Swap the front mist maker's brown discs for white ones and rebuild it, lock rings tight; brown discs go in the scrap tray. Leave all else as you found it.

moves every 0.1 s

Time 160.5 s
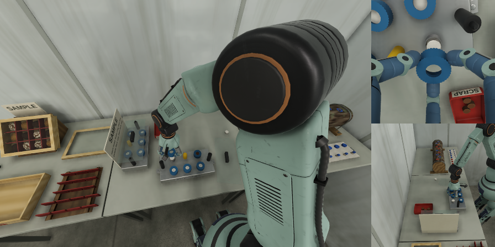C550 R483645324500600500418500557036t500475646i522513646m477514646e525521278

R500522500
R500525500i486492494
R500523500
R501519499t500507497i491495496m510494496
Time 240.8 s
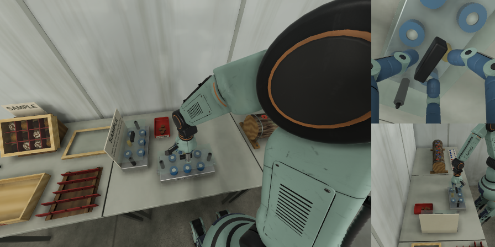C550 R501641320500600500482500598040t500472647i524514646m475515646e535515271

R502465495500483500500t500494500i506503500m495503500
R507461486500472500500t500482500i516509500m484509500
R512459476500465500500t500471500i526515500m475514500
R516463468500464500500t500464500i532518500m468518500
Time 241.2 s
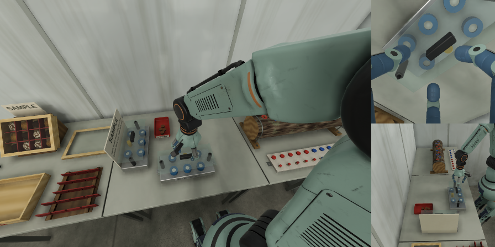C550 R504625314500600501446499584069t500456647i536521647m463521647e544510256

R518471466500467500500t500461500i535520500m466520500
R515479472499476500500m475514499
R510486480499486499500
R505493490499493499500t500496499
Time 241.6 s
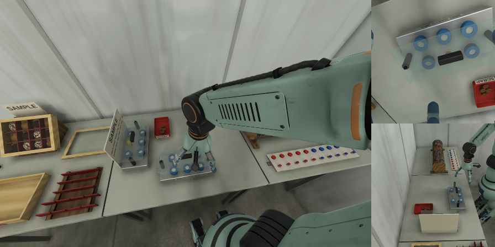C550 R510615302500600501419499559142t500418647i571541647m430540647e555508241

hold
Rt500501500
hold
R500500500
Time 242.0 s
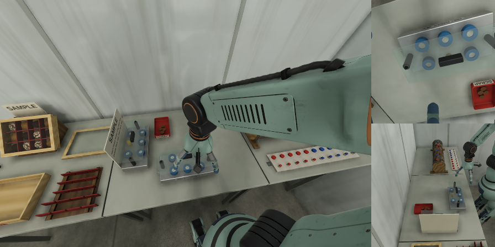C550 R510614301500600500418500557142t500418647i571541647m429541647e555508240

hold
hold
hold
hold
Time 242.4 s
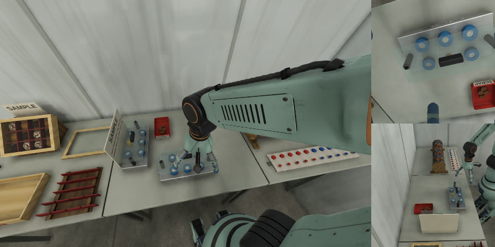C550 R510614301500600500418500558142t500418647i571541647m429541647e555508241

hold
hold
hold
hold
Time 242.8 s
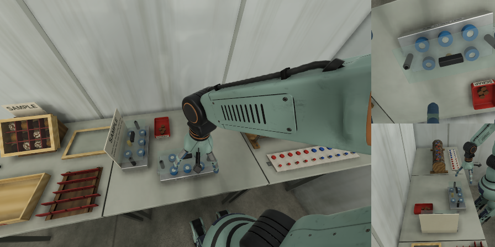C550 R510614301500600500418500558142t500418647i571541647m429541647e555508241

done
